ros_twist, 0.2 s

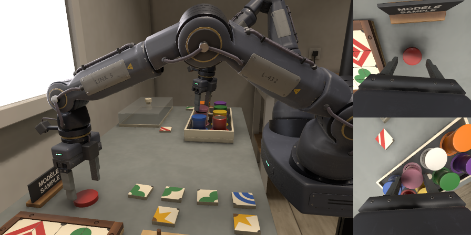R 398 -258 112, 13 -8 -99, -53 -85 0, 59. L 644 271 45, 0 0 -100, -15 -99 0, 77. Base. Camera 320 740 366, 18 -94 -29, -98 -18 -3

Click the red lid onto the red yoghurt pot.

right_twist: {linear: {x: 0.000, y: 0.000, z: 0.000}, angular: {x: 0.00, y: 0.00, z: 0.00}}
right_gripper: {position: 0.055}
left_twist: {linear: {x: 0.004, y: 0.002, z: -0.011}, angular: {x: 0.00, y: 0.00, z: 0.00}}
left_gripper: {position: 0.077}
cmd_vel: {linear: {x: 0.000, y: 0.000}, angular: {z: 0.00}}
